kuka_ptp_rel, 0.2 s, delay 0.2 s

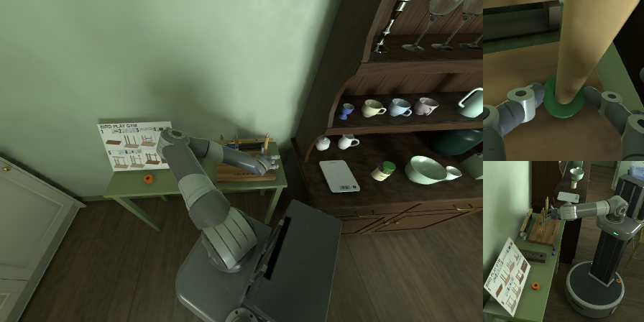R joints 22 85 -58 126 141 69 -34, 169 -573 837, 15 -71 -69, -97 -25 5, 41, tips 0 -33 175, 30 94 176, 0 31 178, -30 96 176. Torso joints 826. Base. Head -62 52. Camera -25 90 1688, 29 -54 -79, -88 -47 0

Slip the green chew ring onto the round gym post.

PTP_REL {A1 -0.01, A2 -0.05, A3 -0.04, A4 0.02, A5 -0.06, A6 -0.01, A7 0.02}
GRIP(44.1)
SET_thumb({thumb_x 0.0, thumb_y -9.9, thumb_z 1.7})
SET_middle({middle_x 0.0, middle_y 13.6, middle_z 3.4})
